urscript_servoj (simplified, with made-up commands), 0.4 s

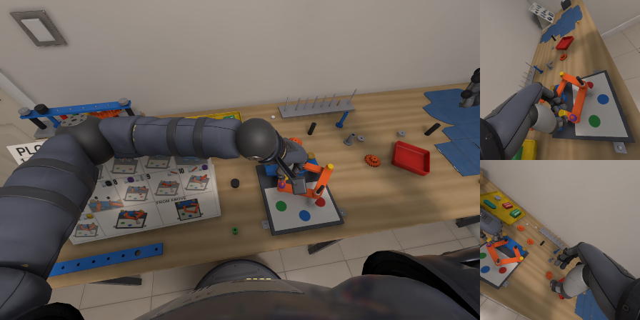R joints -6 74 67 128 98 -114 24, 300 -420 1189, 0 0 -100, 100 7 0, 30, tips 16 24 124, 24 69 126, 7 70 125, -10 40 66, -22 39 59. L joints 76 6 -89 111 -127 66 -138, 360 -169 939, -1 0 -100, -40 91 0, 10, tips 15 -34 124, 23 -58 125, 6 -59 125, -10 -43 56, -22 -42 51. Torso joints 694. Base. Camera 121 -10 1393, 55 -8 -83, -14 -99 0
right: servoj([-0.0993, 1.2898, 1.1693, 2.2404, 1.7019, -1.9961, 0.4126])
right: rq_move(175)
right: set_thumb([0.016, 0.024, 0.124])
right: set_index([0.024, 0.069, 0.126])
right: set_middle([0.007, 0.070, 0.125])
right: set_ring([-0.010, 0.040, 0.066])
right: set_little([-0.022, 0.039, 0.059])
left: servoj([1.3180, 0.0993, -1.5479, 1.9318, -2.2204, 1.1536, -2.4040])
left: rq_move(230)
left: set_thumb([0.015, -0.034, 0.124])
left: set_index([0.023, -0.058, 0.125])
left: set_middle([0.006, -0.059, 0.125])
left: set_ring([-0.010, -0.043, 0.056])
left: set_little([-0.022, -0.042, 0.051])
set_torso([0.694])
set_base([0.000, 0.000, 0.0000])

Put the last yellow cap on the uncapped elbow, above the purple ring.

right: set_middle([0.007, 0.069, 0.125])
right: set_little([-0.021, 0.039, 0.059])
left: servoj([1.3021, 0.1030, -1.5647, 1.9306, -2.2428, 1.1412, -2.4007])
left: rq_move(255)
left: set_thumb([0.016, -0.048, 0.120])
left: set_index([0.022, -0.051, 0.123])
left: set_middle([0.005, -0.052, 0.122])
left: set_little([-0.021, -0.041, 0.051])
set_base([0.000, 0.000, -0.0002])
